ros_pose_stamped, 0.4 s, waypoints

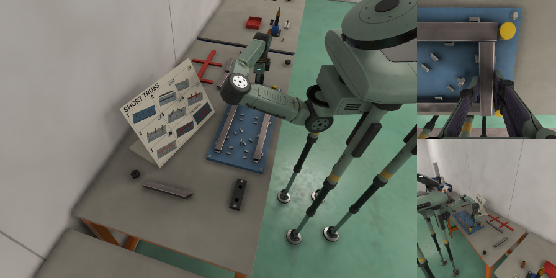R 392 -349 66, -6 2 -100, -35 -94 0, 25. Base. Camera 693 757 919, -2 -65 -76, -100 4 0
pose: {position: {x: 0.3918, y: -0.3489, z: 0.0664}, orientation: {x: -0.984, y: 0.176, z: 0.033, w: 0.005}}
gripper: {position: 0.0246}
base: {forward: 0.0000, left: 0.0000, turn_left: 0.000}

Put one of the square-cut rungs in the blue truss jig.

pose: {position: {x: 0.3927, y: -0.3484, z: 0.0572}, orientation: {x: -0.984, y: 0.176, z: 0.033, w: 0.005}}
gripper: {position: 0.0148}
base: {forward: 0.0000, left: 0.0001, turn_left: 0.000}
